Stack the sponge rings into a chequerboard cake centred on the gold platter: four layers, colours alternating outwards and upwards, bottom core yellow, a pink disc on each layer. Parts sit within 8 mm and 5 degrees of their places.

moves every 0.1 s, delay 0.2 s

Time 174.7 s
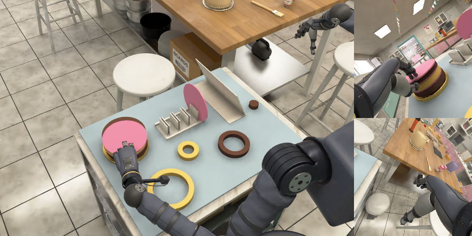C548 R634718551500600500469500595096t515488623i521606624m504606625r487607622l472604602e708691487 L458758439480571568520571432016t515469624i524438625m506438626r490459564l478460558e535757350

L500492501t500500501l500500501
L497494508
L495497514
L495499515
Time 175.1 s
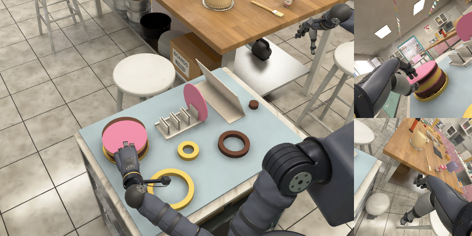C548 R634718551500600500469500595096t515488623i521606624m504606625r487607622l472604602e708691487 L459755438480571568520571432015t515468625i524438625m506438626r490459566l478461559e535757348

L496500513
L497500510
L498500507
L499500504
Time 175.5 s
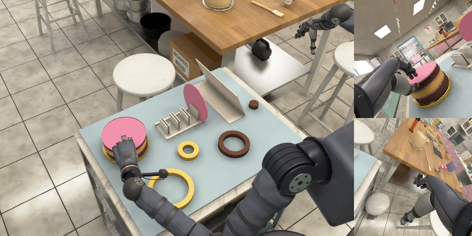C548 R634718551500600500469500595096t515488623i521606624m504606625r487607622l472604602e708691487 L456754444480571568520571432015t515468625i524438625m506438626r490459566l478461559e532756352

hold
hold
hold
L501494496
L503488492499501500500t500503500i500496500m500497500
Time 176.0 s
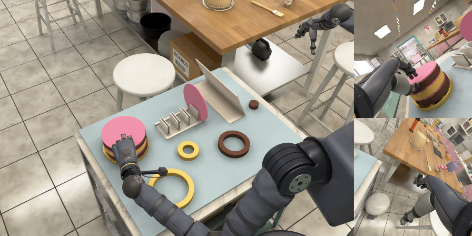C548 R634718551500600500469500595096t515488623i521606624m504606625r487607622l472604602e708691487 L456754446480571568520571432015t515468625i524438625m506438626r490459566l478461559e531756353

L507489487495506501500t500507500i500493500m500493500
L510494484491511502500
L511499481490513503500
L511503481489514502500
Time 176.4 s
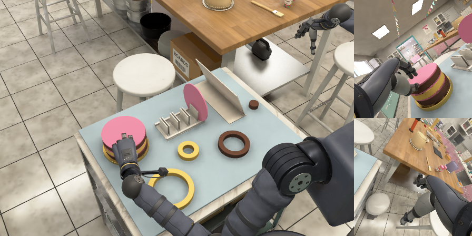C548 R634718551500600500469500595096t515488623i521606624m504606625r487607622l472604602e708691487 L458751442482573566517569429021t515471625i524435625m506435626r490459566l478461559e530754349

L512505480489514502500
L512506480489514502500
L512507480489514502500
L512507481489514502500
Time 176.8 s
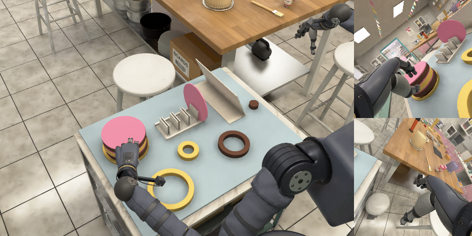C548 R634718551500600500469500595096t515488623i521606624m504606625r487607622l472604602e708691487 L463752434491582557499557418029t515475625i524431625m506431626r490459566l478461559e525748343

L513508481489513503500
L513507481489513503500
L513508481489514502500
L512508481489514502500
